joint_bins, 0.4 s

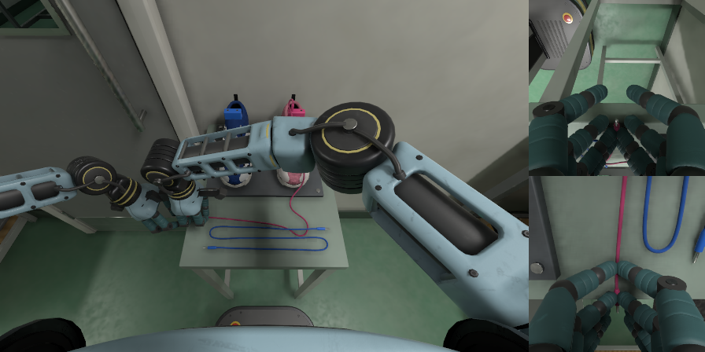R joints 89 -22 -111 64 -83 72 85, 382 173 835, 0 -1 -100, -100 0 0, 0, tips 19 -6 131, 19 7 131, -19 7 131, -19 -7 130. L joints 91 78 -120 119 -80 48 30, 382 234 821, 0 -44 -90, 100 0 0, 18, tips 19 17 131, 19 -17 131, -19 -16 131, -19 16 131. Torso joints 682. Base. Head 0 55. Camera 140 3 1371, 56 0 -83, 0 -100 0

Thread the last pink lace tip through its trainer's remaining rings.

128 128 128 128 128 128 128 0 128 128 128 128 128 128 128 128 128 128 129 128 128 128 128 128 128 128 128 40 128 128 128 128 128 128 128 128 128 128 128 128 128 128 128 128 128 128
